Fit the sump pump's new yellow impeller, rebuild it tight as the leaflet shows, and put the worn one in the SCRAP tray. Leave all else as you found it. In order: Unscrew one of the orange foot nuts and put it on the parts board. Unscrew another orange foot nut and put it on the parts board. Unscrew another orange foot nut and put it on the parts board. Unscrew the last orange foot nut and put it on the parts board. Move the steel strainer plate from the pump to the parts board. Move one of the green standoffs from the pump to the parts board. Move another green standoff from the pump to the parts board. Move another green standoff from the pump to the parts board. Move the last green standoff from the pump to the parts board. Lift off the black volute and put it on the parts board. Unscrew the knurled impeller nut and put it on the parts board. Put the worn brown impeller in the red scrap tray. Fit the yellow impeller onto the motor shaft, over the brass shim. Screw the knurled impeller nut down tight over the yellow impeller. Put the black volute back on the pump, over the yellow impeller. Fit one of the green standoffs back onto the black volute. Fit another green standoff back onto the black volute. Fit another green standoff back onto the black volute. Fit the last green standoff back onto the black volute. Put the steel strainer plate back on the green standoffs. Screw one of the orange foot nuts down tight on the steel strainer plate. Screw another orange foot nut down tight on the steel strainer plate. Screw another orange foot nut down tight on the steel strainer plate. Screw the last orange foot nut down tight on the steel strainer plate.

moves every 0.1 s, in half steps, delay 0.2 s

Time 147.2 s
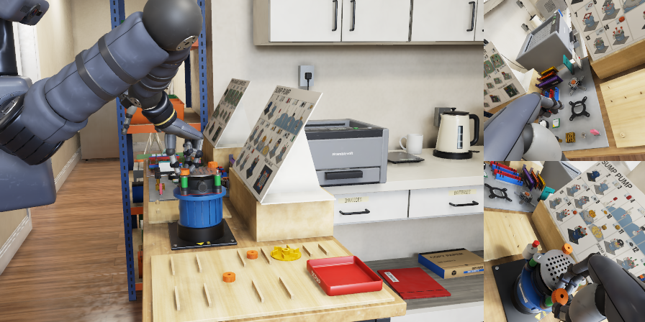C512 R467564533502600503557496582018t515529624i524562626m506563625r490540558l479539553e475487440 L423553627500600500415500448096t515512623i521394624m504394625r487393622l472396602e333538638

R500500500499436502500r499501499l500501499
R500500500502438501500e513550469
R500498500502440501500t501508497i499495498m501496498r500501499l500501499e526576475
R502498501502440501500t501508498r500501499l500501499e532586487
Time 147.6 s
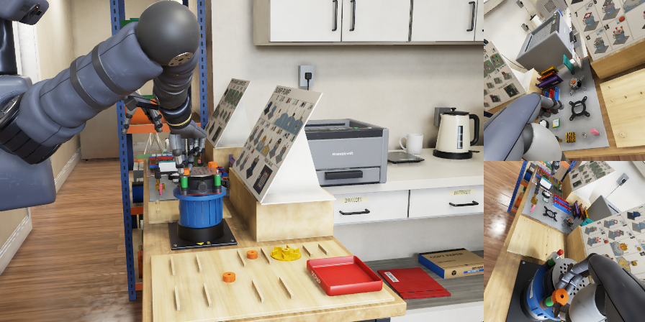C512 R467564533501600503510497599018t515529625i524562626m506563625r490541557l478541552e476494432 L423553627500600500415500448096t515512623i521394624m504394625r487393622l472396602e333538638

R502500501500432500500r500502499e533588502
R500500500500422500500m500497499e533590520
R501500498500414500500t501511497e532580540
R503500500500404500500t501512497i499494499m500496499
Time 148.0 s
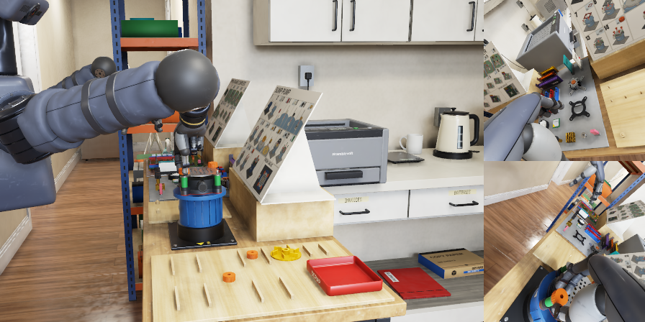C512 R467564533498600503460497592019t515528624i524562625m507563625r490543556l478542551e483513432 L423553627500600500415500448096t515512623i521394624m504394625r487393622l472396602e333538638

R500500500500394500500t502512497m500495498
R499500502500388500500i498492498m500494498e521516602
R499502502500386500500
R499502502500386500500e505494612
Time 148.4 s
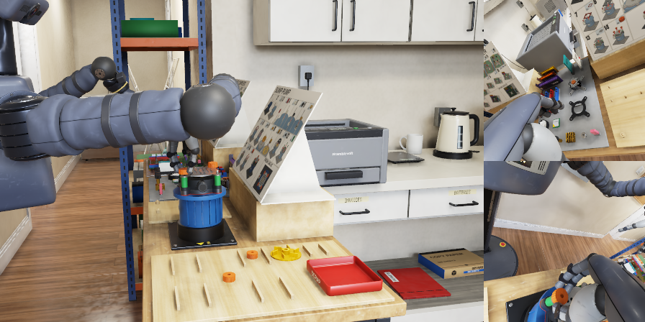C512 R467564533496600501404496526018t515529624i524562626m507563625r490543556l478542551e489521449 L423553627500600500415500448096t515512623i521394624m504394625r487393622l472396602e333538638

R500500500500388500500e496480607
R500498500500388497500
R499500502500386497500e481456591
R499500502500386497500e468410578
